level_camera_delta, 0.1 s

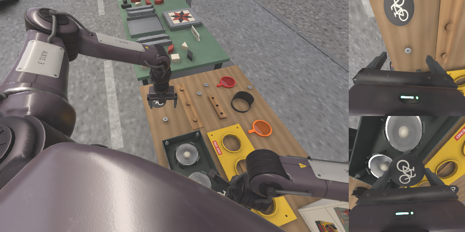R 182 607 37, 1 100 0, 53 0 85, 99. L -58 627 454, 0 100 -1, 100 0 5, 110. Base. Camera 744, 0 85 53, 100 0 0

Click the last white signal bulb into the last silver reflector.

R462501524500457501494 L478506551500479500500 B500500500
